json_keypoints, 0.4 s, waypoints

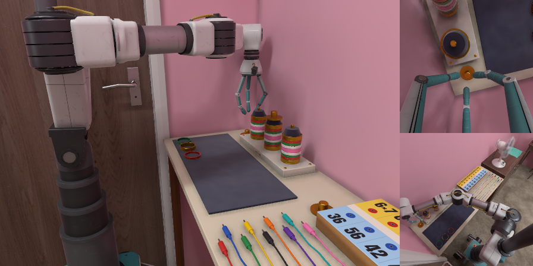R 645 193 111, -1 0 -100, -71 71 1, 34, tips 0 -23 200, 20 12 199, -21 12 199. Base. Camera 170 -869 416, 23 92 -32, 97 -25 -4
{"arm": {"points": [647.0, 193.1, 231.4, 664.4, 173.9, 111.2, 626.3, 211.8, 111.7], "thumb": [0.0, -22.5, 199.8], "index": [20.2, 11.7, 199.3], "middle": [-20.6, 12.1, 199.3]}, "base": [0.0, 0.0, 0.000]}

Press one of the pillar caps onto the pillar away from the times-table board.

{"arm": {"points": [646.2, 213.7, 170.7, 662.7, 196.6, 50.5, 627.9, 231.2, 50.8], "thumb": [0.0, -22.3, 199.7], "index": [18.5, 11.0, 199.3], "middle": [-18.9, 11.4, 199.3]}, "base": [0.0, -0.2, 0.000]}
